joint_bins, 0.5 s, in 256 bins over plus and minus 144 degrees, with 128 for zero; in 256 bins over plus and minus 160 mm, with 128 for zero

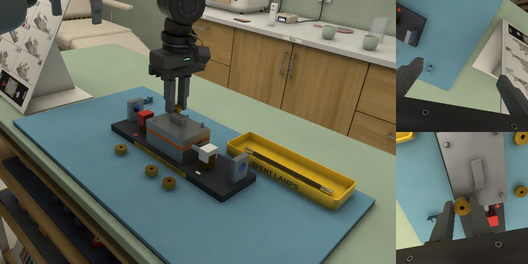R joints 106 15 -118 70 -72 22 71, 629 -198 951, 0 0 -100, -96 26 0, 23. L joints 121 -7 -128 54 -76 48 146, 626 70 1098, 0 0 -100, 0 100 0, 110. Torso joints 713. Camera 50 -554 1258, 78 40 -48, 49 -87 7

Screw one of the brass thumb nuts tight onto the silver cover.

127 128 129 127 127 127 184 31 128 128 128 128 128 128 128 255 128
